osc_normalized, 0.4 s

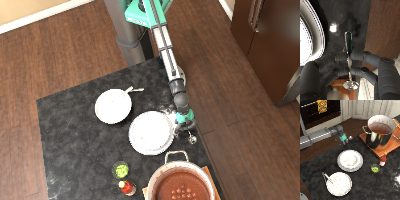R 596 -640 88, 16 -16 -97, 71 70 0, 4, tips 18 -11 130, 18 9 130, -18 8 131, -18 -9 131. Camera 840 -1079 1526, -32 31 -90, 88 46 -15

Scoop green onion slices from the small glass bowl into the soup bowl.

[0.000, 0.000, 0.087, 0.000, 0.000, 0.000, 1.00, 0.000, 0.000, 0.000, 0.000, 0.000, 0.000, 0.000, 0.000, 0.000, 0.000, 0.000, 0.000]
